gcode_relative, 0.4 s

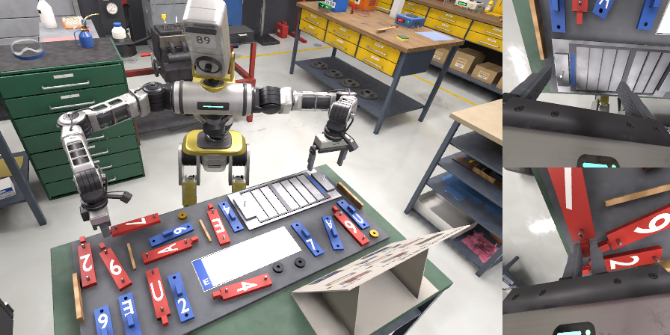R 507 -325 64, 0 0 -100, 92 39 0, 14. L 319 399 185, 0 0 -100, 24 -97 0, 110. Base. Camera 1159 27 860, -77 10 -63, 7 100 7

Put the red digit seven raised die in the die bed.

T1 G91 G1 X-27.7 Y82.5 Z38.0 A0.4 B-0.2 C-18.4 S0.4
